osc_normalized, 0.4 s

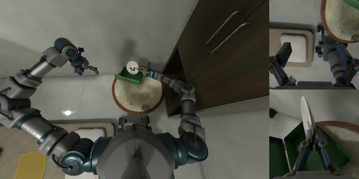R 726 -74 641, 61 71 -36, 55 -70 -45, 3. L 508 280 936, 0 0 -100, 0 -100 0, 96. Camera 180 -2 1460, 36 -2 -93, -6 -100 0

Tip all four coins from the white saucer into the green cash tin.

[-0.061, 0.088, 0.066, -0.326, -0.265, 0.209, 1.00, 0.000, 0.000, 0.000, 0.000, 0.000, 0.000, -1.00]
